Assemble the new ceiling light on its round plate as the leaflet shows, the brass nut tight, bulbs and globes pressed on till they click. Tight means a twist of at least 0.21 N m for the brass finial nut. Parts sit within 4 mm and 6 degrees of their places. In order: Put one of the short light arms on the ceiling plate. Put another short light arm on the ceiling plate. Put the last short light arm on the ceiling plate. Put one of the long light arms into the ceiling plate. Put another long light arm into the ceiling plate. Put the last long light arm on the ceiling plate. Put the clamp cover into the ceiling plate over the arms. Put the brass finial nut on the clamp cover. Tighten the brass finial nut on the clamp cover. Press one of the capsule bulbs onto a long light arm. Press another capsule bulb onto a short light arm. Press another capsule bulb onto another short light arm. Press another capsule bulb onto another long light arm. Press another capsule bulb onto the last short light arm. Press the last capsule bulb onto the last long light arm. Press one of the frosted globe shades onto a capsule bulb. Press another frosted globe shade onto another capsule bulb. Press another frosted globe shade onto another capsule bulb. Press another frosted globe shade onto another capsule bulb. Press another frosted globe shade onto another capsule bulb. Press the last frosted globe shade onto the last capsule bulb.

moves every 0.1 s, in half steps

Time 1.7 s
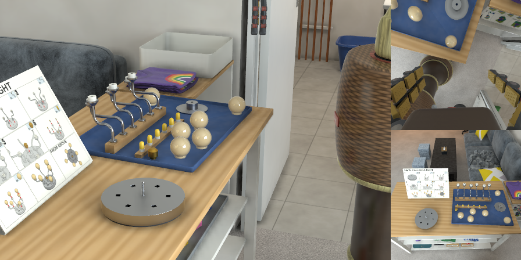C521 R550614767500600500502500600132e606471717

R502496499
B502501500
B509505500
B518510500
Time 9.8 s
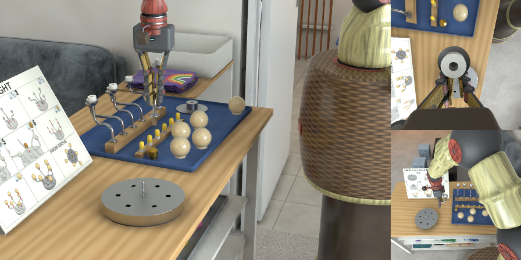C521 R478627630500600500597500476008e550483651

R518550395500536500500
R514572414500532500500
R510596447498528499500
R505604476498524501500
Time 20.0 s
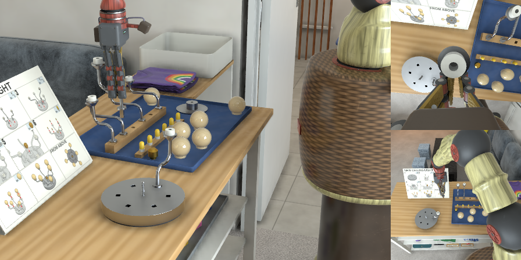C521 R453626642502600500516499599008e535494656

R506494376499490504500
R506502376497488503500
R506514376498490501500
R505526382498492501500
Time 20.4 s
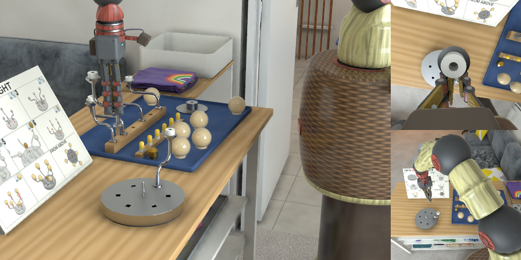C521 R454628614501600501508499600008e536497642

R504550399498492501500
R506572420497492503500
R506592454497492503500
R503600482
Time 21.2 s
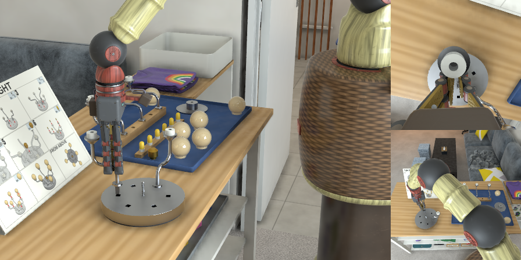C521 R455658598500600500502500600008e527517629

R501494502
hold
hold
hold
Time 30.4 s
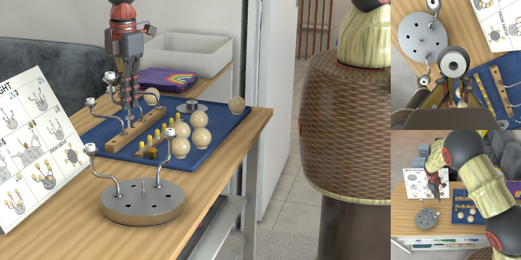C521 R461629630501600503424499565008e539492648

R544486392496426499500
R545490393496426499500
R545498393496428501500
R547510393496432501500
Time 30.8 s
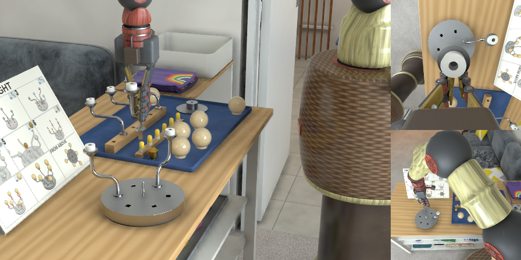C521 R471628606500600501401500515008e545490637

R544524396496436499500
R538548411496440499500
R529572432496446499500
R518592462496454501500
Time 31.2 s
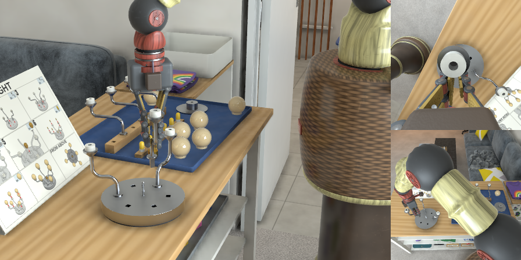C521 R479639586501600500405501469008e545497625

R508596488496464501500
R506580502498478501500
R503554505498490501500
R503524503
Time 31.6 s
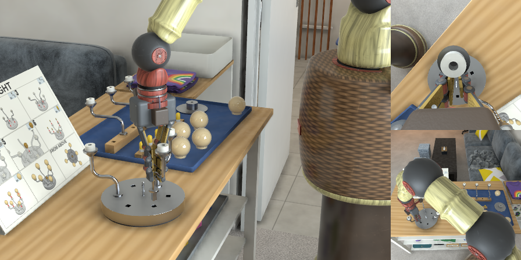C521 R479656584501600499412500452008e539507621

R503504503500500500500
hold
R501496502500500500500
R501498504
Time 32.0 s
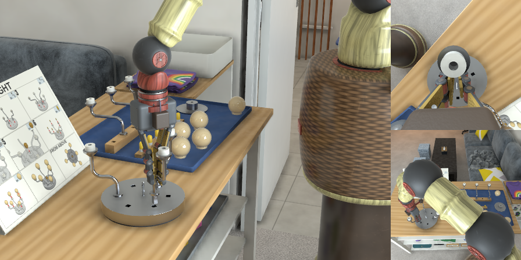C521 R480657584500600499413500451008e539508620

R500502506
R500506508500498500500
R500508506
R501508502
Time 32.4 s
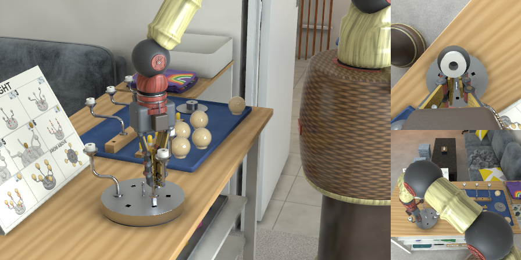C521 R479659585501600499413500451008e538510621

R504508501
R504512501
R501516502
R501518502
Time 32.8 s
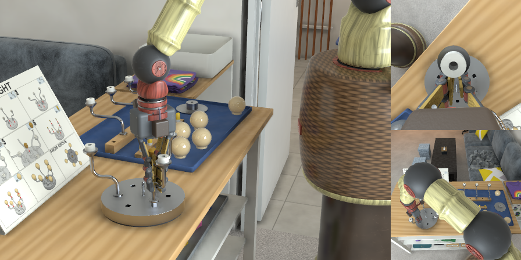C521 R479663584501600499413500451008e537512620

R503514503
R503508503
hold
R501498502
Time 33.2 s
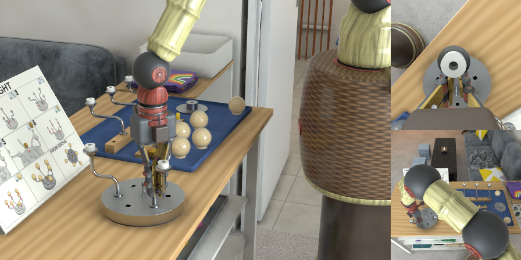C521 R479665585500600499413500451008e536514619

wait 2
R501498502500500500518
R501496502
hold
R501492502
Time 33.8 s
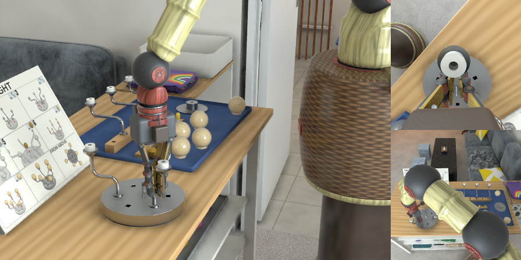C521 R479665585501600499413500451009e536514619

R501470502
R503444503500502500500
R503414509500510500500
R504400520500518500500
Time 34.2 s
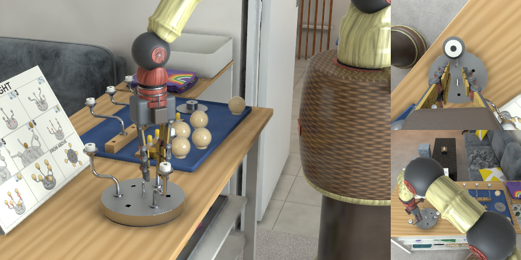C521 R479652586500600499411500455026e540506622

R499402544500524500500
R499420573502530501500
R497440599502536499500
R496458616501540498500
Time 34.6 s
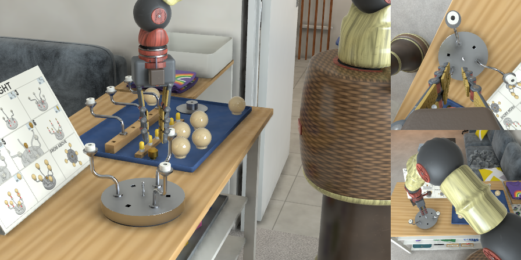C521 R479637599500600499403499474026e546493633

R495474624502546499500
R497484627502548499500
R497494627502550499500
R497498627504552499500
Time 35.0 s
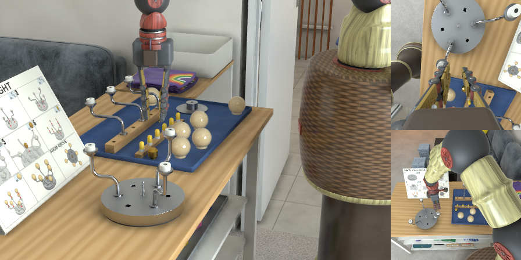C521 R477634630500600500401501514026e546488647

R497502627504554499500
R495500626504556501500
R496502629502558499500
R496502629502560499500
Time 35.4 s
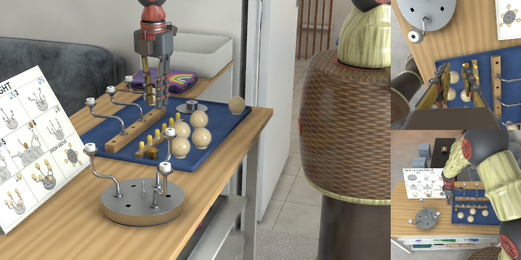C521 R476635657501600500416501554026e545487660

R496504629504560499500
R497504627504558499500
R495504626502558499500
R494502628502558499500
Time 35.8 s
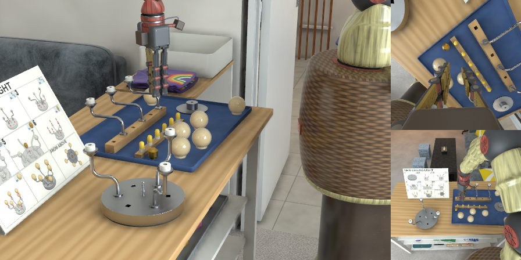C521 R474636685503600501448501585026e543489674

R494502628502556499500
R496502629502554499500
R494502628502552499500
R495502626502550499500
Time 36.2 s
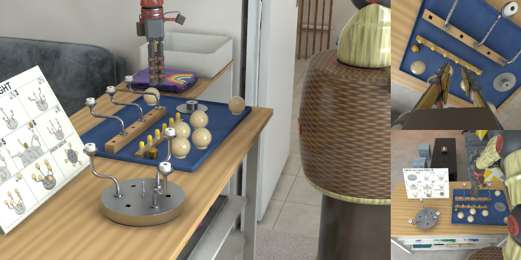C521 R472637713504600499486501599026e542493689

R495502624502548499500
R495502624502546499500
R494506624502542499500
R495516620502538499500
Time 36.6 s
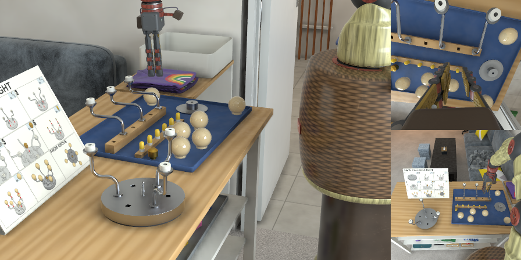C521 R471639740506600498519501598026e540500704

R496536603502532499500
R496554580502526501500
R499558544502516501500
R500548513504508501500
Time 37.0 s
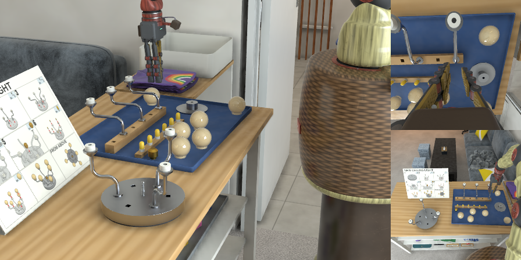C521 R470650756506600497535501594026e536512715

R501526498
hold
R503496497
hold
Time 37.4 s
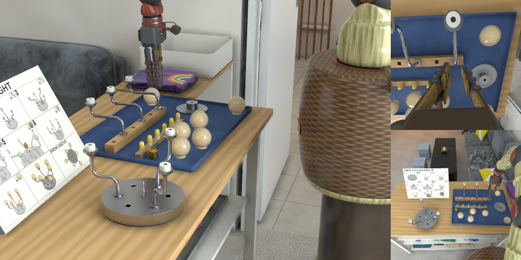C521 R470652755506600498536500593026e535514716

hold
hold
R501496496
R502494494
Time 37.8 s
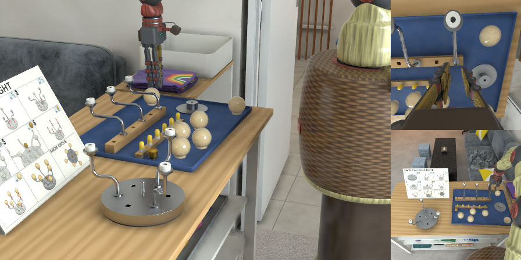C521 R470653755506600498536500593026e535514716

hold
R503496497
hold
hold
R498520501
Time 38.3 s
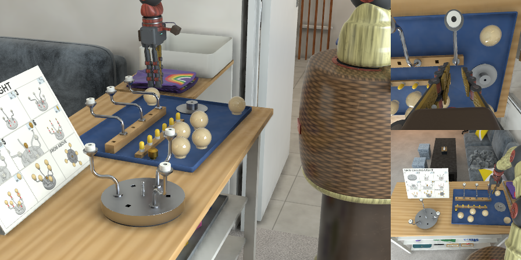C521 R470653755505600498536500593026e535514716

R493544504500502500500
R496554501
R498546499
R503524497
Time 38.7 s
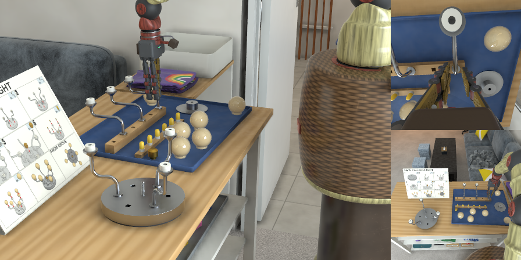C521 R469664756506600498537500593026e532523718

R505504497
hold
hold
R502498499500500500474
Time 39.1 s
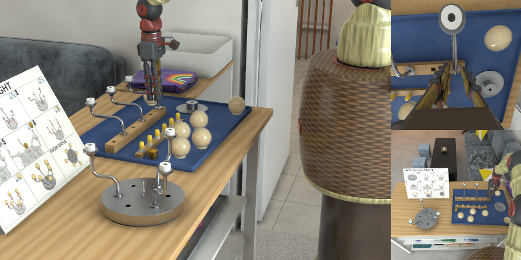C521 R469664756506600498537500593026e532523718

hold
hold
R503496497
R503496497
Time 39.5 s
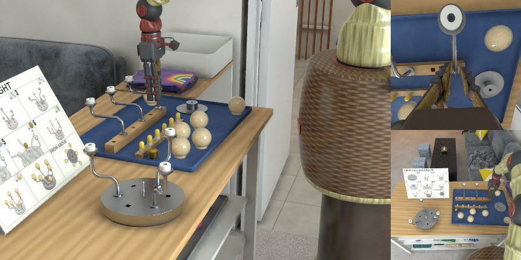C521 R469665756506600498537500593020e532523718

hold
hold
R501492498
R501474498
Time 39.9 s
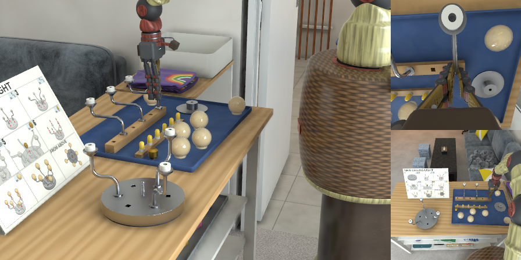C521 R469664756506600498537500593008e532523718

R499450498
R499426498502492501500
R499410491502484501500
R501400471500474500500
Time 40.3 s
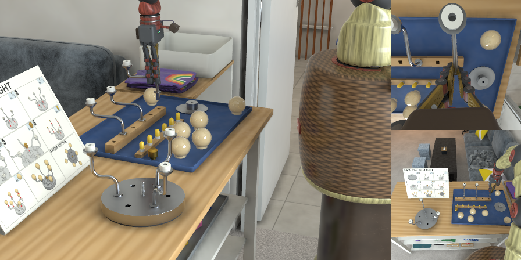C521 R468648755505600499529499596008e535514715

R504402447498464499500
R508416419500454500500
R513432397500448500500
R515448383500442500500
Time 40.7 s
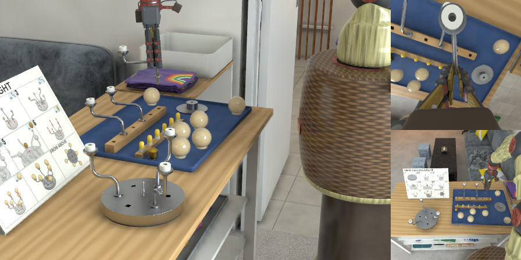C521 R470632736505600502493499600008e541498703

R515460377498438499500
R517472376498434499500
R517480376498432501500
R518484374496428501500
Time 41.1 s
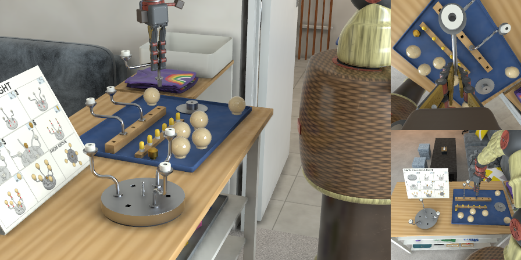C521 R473627709503600504446499584008e546488688

R518486374496426501500
R520486374498424501500
R518486374498422501500
R518486374496420499500
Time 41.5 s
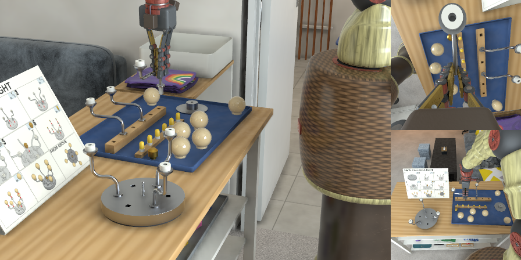C521 R477624682501600504408499540008e551482674

R520488374496420499500
R517486376496420499500
R519486376496420499500
R517486376496422499500
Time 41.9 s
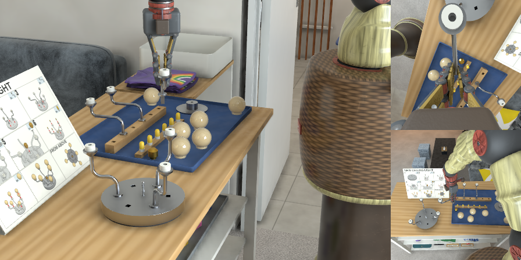C521 R481622654499600504402500481008e556479662

R519488376494422498500
R517488376494424498500
R517492376496426499500
R517502376496428499500
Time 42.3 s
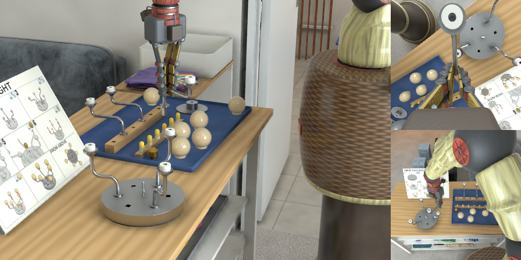C521 R484620627499600502428501431008e558478650

R519512378496432499500
R516530386496438499500
R515548398496442499500
R511572424496448499500
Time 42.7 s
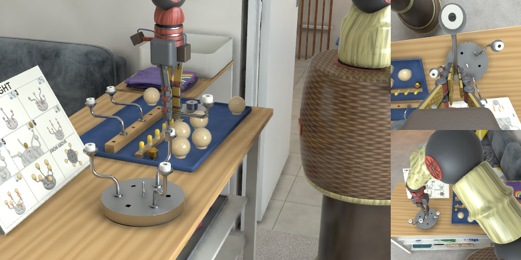C521 R487629603500600501466501406008e555484637

R508590452496454499500
R505604478498458499500
R503606497498464501500
R503590503498476501500
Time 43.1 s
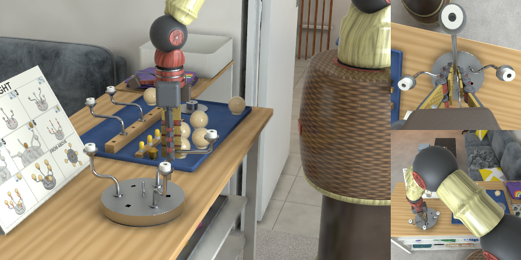C521 R488651598500600500495500400008e546497629

R501560504498488501500
R503528503
R503508503
R501496502500500500500
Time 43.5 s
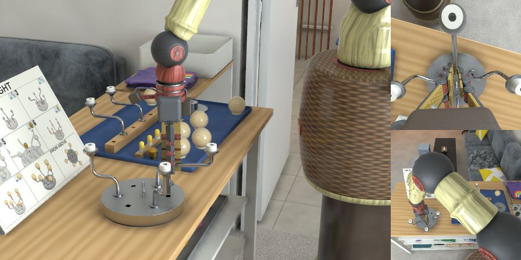C521 R488657598500600500499500400008e543502628

hold
hold
R499502502
R498508501
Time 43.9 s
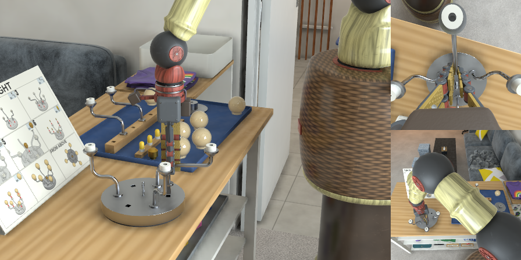C521 R488658598500600500499500400008e542503628

R499510502
R501510502
R503510503
R503512503
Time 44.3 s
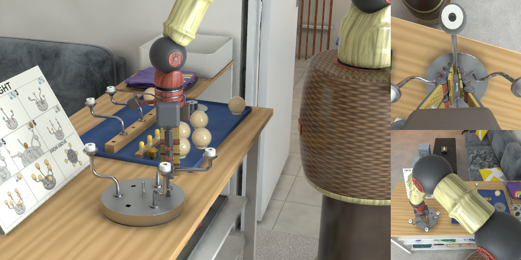C521 R487661598500600500499500400008e541505627

R503518503
R501518502
R504514501
R504508501
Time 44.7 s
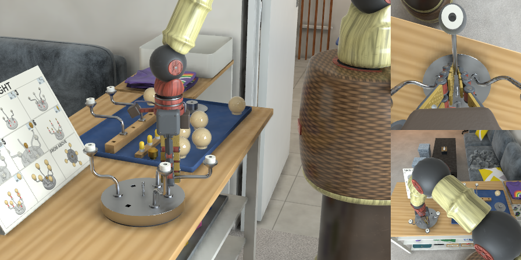C521 R488665598500600500499500400008e539508626

hold
R501500502
hold
hold
R501500502500500500518
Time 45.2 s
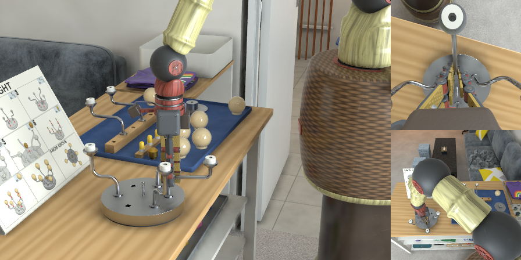C521 R488665598500600500499500400008e539509626

R501498502
hold
R501494502
R504472501
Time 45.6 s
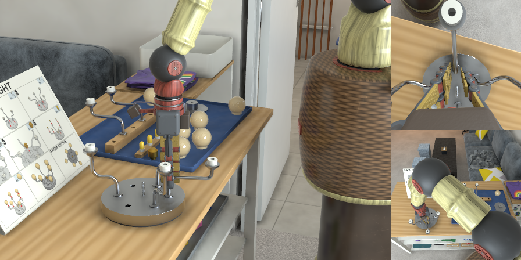C521 R487665599501600500499500400026e539509626

R504444501500502500500
R503414503499516502500
R504394507500532500500
R497392522500546500500
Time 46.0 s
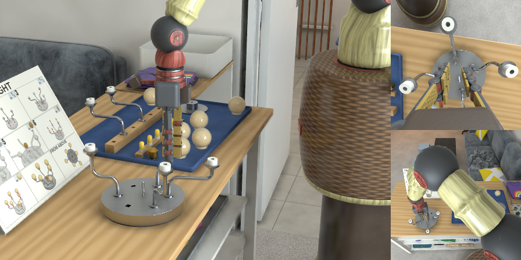C521 R488646599499600499482499402026e546497630

R491404543500556500500
R483428574500564500500
R478448600500574500500
R478472614502582499500
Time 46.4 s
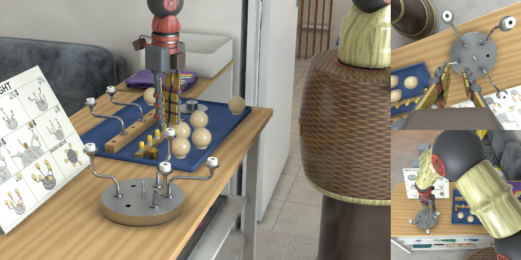C521 R483632616498600499436498423026e552486641

R476486618502586499500
R476500618502592501500
R476508618504594501500
R479512617504596499500
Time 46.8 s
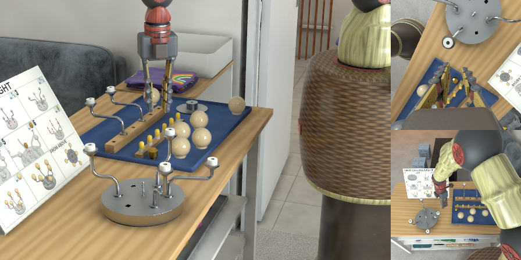C521 R478633642499600501402499481026e549486653

R478514614504596499500
R478514614504596499500
R478516614504596501500
R477516616502596501500
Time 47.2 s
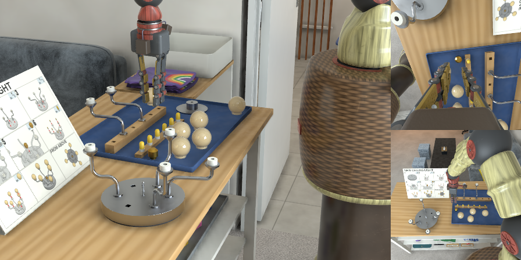C521 R472637666501600502414500552026e544489664

R477516616502596499500
R476514618502594499500
R476514618502590499500
R476514618502584499500
